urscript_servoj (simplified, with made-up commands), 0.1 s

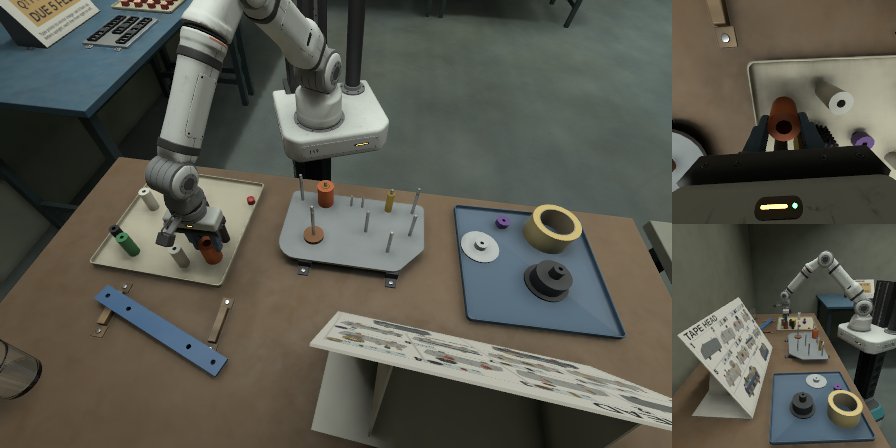R joints 41 37 99 0 44 -19, 482 -361 59, 0 0 -100, -37 -93 0, 40. Torso joints 584. Base. Camera 980 -186 721, -59 16 -79, 24 97 2
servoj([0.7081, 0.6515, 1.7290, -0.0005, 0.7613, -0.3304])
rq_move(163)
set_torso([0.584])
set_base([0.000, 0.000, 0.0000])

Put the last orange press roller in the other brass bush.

servoj([0.7079, 0.6443, 1.7277, -0.0010, 0.7697, -0.3299])
rq_move(186)
set_base([0.000, 0.000, -0.0001])
